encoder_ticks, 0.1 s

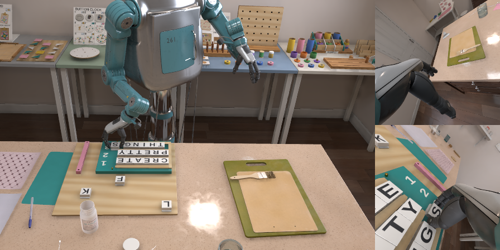R joints -21 -1 12 114 -31 -108 111, 159 -386 41, 0 0 -100, -63 -78 0, 33, tips 15 22 125, 21 71 125, 4 71 125. L joints 24 31 -31 141 20 -111 46, 368 180 290, 0 0 -100, -100 0 0, 96, tips 15 12 123, 21 -106 124, 4 -106 125. Torso joints 552. Base. Camera 1261 -1027 960, -60 59 -54, 67 74 5
1808,2036,2180,3346,1698,815,3316,33,15,22,125,21,71,125,4,71,125,2324,2400,1701,3648,2270,786,2573,96,15,12,123,21,-106,124,4,-106,125,552,0,0,2048

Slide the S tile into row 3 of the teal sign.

1810,2038,2172,3348,1698,806,3321,37,15,21,124,21,73,125,4,73,125,2325,2400,1701,3648,2271,785,2573,96,15,12,123,21,-106,124,4,-106,125,551,0,0,2048
